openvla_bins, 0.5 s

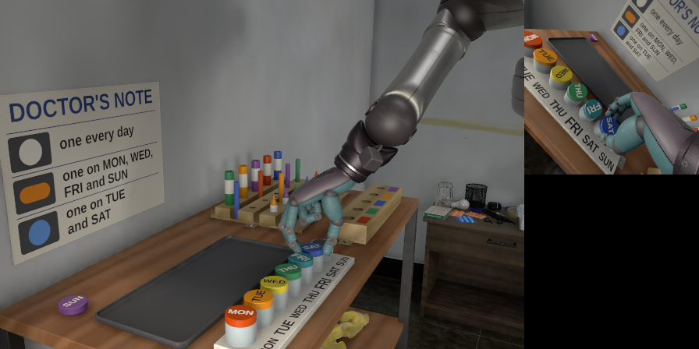R 81 118 825, 0 97 24, -98 -5 20, 31, tips 16 22 124, 25 68 125, 6 69 124, -10 43 56, -22 42 51. Base. Camera 362, 0 -97 -24

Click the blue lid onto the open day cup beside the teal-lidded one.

119 116 122 128 121 127 151 127 109 131 129 143 129 128 144 130 128 126 132 128 126 131 128 128 128
